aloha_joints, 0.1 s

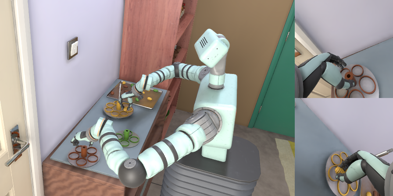R joints 56 59 -55 122 66 -97 102, 490 -175 76, -1 0 -100, 100 -1 -1, 16, tips 12 24 105, 17 51 106, 3 53 106. L joints 54 66 -53 111 62 -66 102, 551 209 85, 7 -35 -93, -98 -21 0, 45, tips 13 -10 104, 18 -68 106, 4 -68 105. Torso joints 223. Base. Camera 94 1142 948, 18 -85 -50, -95 -27 12
[0.942, 1.160, -0.920, 1.945, 1.079, -1.156, 1.775, 0.56, 0.013, -0.010, 0.104, 0.018, -0.068, 0.106, 0.004, -0.068, 0.105, 0.977, 1.029, -0.955, 2.131, 1.159, -1.687, 1.783, 0.20, 0.012, 0.024, 0.105, 0.017, 0.051, 0.106, 0.003, 0.053, 0.106, 0.223, 0.000, 0.000, 0.000]

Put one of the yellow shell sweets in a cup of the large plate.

[0.942, 1.161, -0.920, 1.946, 1.080, -1.156, 1.775, 0.56, 0.013, -0.010, 0.104, 0.018, -0.069, 0.105, 0.004, -0.068, 0.105, 1.029, 0.918, -0.972, 1.969, 1.135, -1.672, 1.739, 0.01, 0.013, 0.032, 0.103, 0.018, 0.046, 0.104, 0.003, 0.050, 0.105, 0.223, 0.000, 0.000, 0.000]
